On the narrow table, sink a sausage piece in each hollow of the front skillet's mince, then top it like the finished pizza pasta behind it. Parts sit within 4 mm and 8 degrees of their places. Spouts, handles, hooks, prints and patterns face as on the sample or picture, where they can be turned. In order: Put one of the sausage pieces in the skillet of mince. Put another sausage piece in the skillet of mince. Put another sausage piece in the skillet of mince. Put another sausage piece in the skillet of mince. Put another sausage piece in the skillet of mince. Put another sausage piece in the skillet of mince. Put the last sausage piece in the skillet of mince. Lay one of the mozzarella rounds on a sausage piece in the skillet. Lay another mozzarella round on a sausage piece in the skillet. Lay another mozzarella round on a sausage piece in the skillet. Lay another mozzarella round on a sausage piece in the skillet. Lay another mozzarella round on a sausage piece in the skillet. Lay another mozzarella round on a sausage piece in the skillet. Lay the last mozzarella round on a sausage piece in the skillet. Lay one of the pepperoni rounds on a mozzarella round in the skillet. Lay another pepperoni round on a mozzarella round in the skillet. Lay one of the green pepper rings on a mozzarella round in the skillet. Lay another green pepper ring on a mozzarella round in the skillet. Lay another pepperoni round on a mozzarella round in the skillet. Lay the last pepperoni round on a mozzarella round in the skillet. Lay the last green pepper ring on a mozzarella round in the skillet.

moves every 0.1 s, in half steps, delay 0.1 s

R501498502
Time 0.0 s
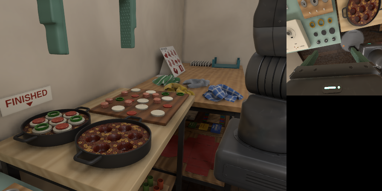C517 R486501309500600500552500586110e564414350

B502495506
B508484520
B515474534
B517471537
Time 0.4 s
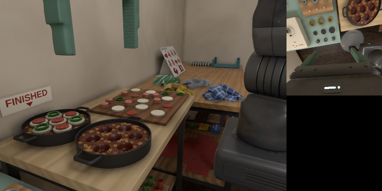C517 R489500310500600500547500588110e565414355

B512477528
hold
hold
hold
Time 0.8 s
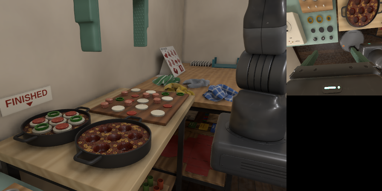C517 R492500312500600500542500591110e565414360

hold
hold
hold
hold
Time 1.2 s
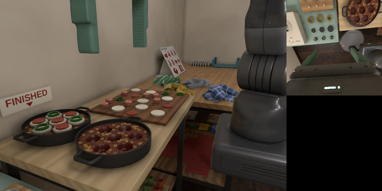C517 R492500311500600500543500590110e565414360

hold
R498502517500498500460
R492506535500496500460
R488512554500496500460
R483518571500496500500
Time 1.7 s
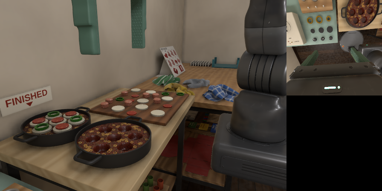C517 R490502316500600500541500591110e566414362

R480520586500496500460
R478524596500498500469
R478526602500496500500
R476526600
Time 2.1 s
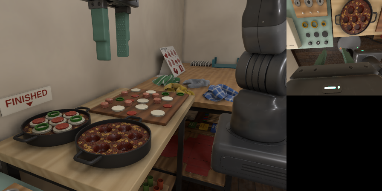C517 R486507336501600500539500592050e566413367

R478526599501496502500
R478526599501496502500
R478528599501496502500
R478530599
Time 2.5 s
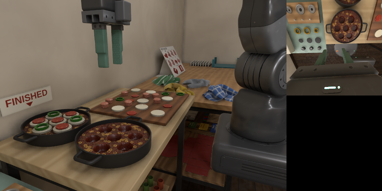C517 R480513357500600499536501593050e562414370

R476530597501496502500
R476530597
R476532597502496499500
R476532597502496499500
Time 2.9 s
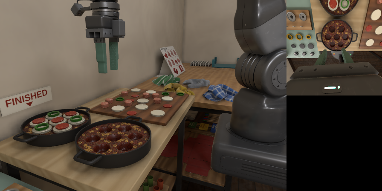C517 R475520379500600499533501594050e554415374

R476534597501496502500
R478534596501496502500
R477536594
R478538593501496502500
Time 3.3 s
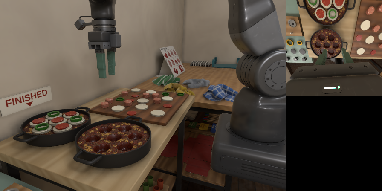C517 R470528401500600499530501595050e543419381

R480538589
R482536582502496499500
R485528567
R490522547
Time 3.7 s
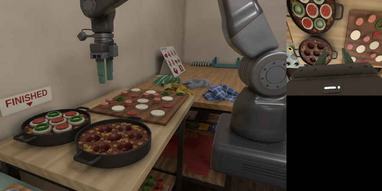C517 R465536420501600499527500596050e533425389

R496510524501500502500
hold
R502498499
hold
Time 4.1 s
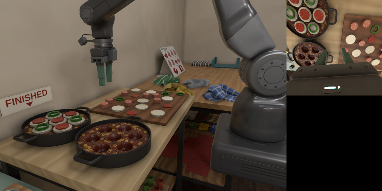C517 R464538424500600500527500596050e531426390

hold
hold
R503498497
R503496497
hold
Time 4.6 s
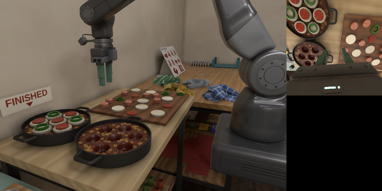C517 R464538424500600500527500596050e531425390

hold
hold
R497506515
R491516533500498500500
R487526550
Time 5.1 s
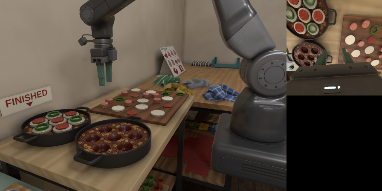C517 R463540428500600500527500596050e529427392

R486532561500498500500
R484538568500496500500
R482542569
R482548566501498502500
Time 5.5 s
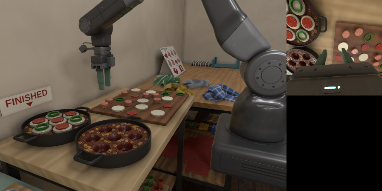C517 R459548442501600499525500597050e521435401

R483552561501496502500
R488552549
R491550536
R495540519
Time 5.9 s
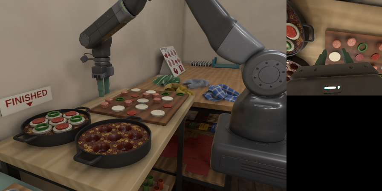C517 R456560454500600500523500597050e513444409

R499530508
R501516502
R502504499500498500500
hold
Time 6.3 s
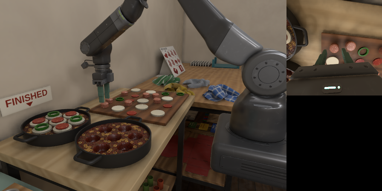C517 R455565455500600500522500597050e511446411

hold
R500508500500500500497
R500518500500500500496
R500520500
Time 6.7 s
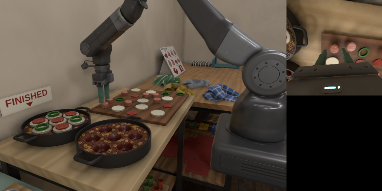C517 R455567455500600500522500598050e510448411

R500514500
R502506499501500502497
hold
R502498499500500500497
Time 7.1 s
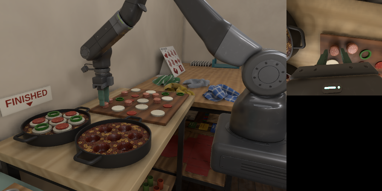C517 R455569455500600500522500598042e509448411

hold
R503500500500500500497
hold
R502498499500500500497
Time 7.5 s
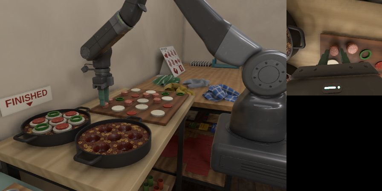C517 R455569455500600500522500598036e509449412

hold
hold
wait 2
R502482499
R503464495
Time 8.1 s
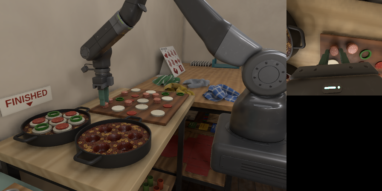C517 R455569455500600500522500598034e510448411

R509450477
R516448453
R521462425
R528480405
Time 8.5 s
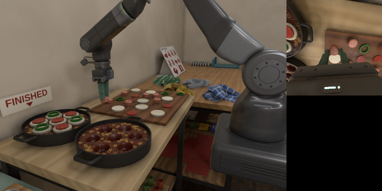C517 R457558448500600500522500597034e516439404

R531490396
R533496395
R533500395
R531500394
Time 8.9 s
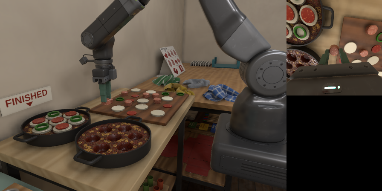C517 R464557425500600500522500598034e522432391

R530498395
R533498395
R534498397
R532498398
